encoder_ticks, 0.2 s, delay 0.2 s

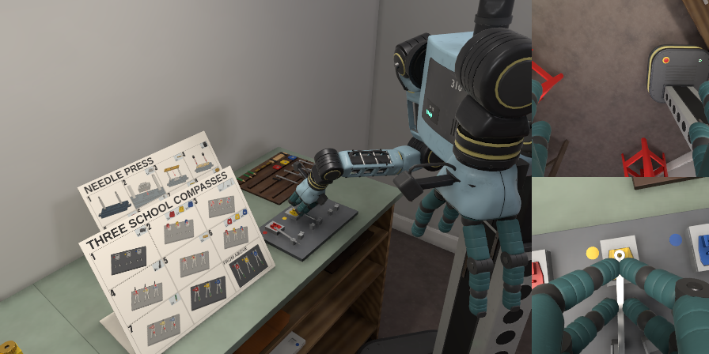R joints -18 -4 -9 117 -34 -87 155, 370 -272 63, 25 -44 -86, -87 -50 0, 0, tips 18 -7 130, 19 6 130, -19 9 132, -19 -9 131. L joints 20 120 -6 105 -58 97 -80, 352 449 468, 0 0 -100, 0 -100 0, 112, tips 19 66 131, 19 -66 131, -19 -66 131, -19 66 131. Torso joints 793. Base. Camera 622 794 814, -12 -85 -51, -98 17 -5
1841,2008,1945,3376,1662,1063,3814,0,18,-7,130,19,6,130,-19,9,132,-19,-9,131,2273,3412,1981,3240,1382,3154,1137,112,19,66,131,19,-66,131,-19,-66,131,-19,66,131,793,0,0,2048

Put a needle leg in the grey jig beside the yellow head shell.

1839,1999,1934,3360,1651,1073,3829,0,19,-5,130,19,3,129,-19,4,129,-19,-4,129,2273,3412,1980,3240,1383,3154,1137,112,19,66,131,19,-66,131,-19,-66,131,-19,66,131,793,0,0,2048
